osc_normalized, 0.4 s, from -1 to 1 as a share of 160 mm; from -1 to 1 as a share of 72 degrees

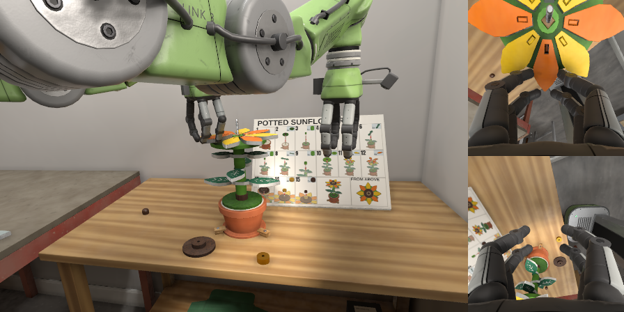R 471 -287 262, 0 0 -100, -100 1 0, 49, tips 18 -33 147, 18 32 147, -18 32 146, -18 -32 147. L 450 16 276, 0 -1 -100, -49 -87 1, 35, tips 18 24 147, 18 -26 146, -18 -16 144, -18 16 144. Base. Camera -102 -366 402, 84 47 -26, 47 -88 -7

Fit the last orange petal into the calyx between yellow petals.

[0.000, 0.000, 0.000, 0.000, 0.000, 0.000, 0.22, 0.000, 0.000, 0.000, 0.000, 0.000, 0.000, 0.000, 0.000, 0.000, 0.000, 0.000, 0.000, 0.003, -0.004, -0.027, 0.000, 0.000, 0.000, 0.69, 0.000, 0.000, 0.000, 0.000, 0.000, 0.000, 0.000, 0.000, 0.000, 0.000, 0.000, 0.000, 0.000, 0.000, 0.000]
